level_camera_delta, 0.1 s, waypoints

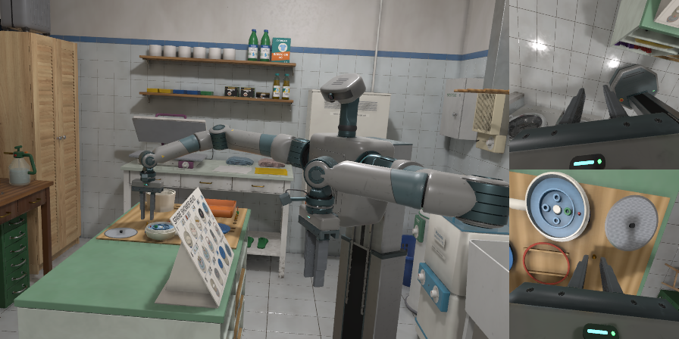R -447 581 1857, -1 100 0, -100 -1 7, 29. L 167 439 989, 0 100 0, -29 0 96, 44. Base. Camera 640, 1 18 98, 100 -5 0

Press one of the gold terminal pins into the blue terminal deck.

R500500500 L500500500500499500500 B500500500
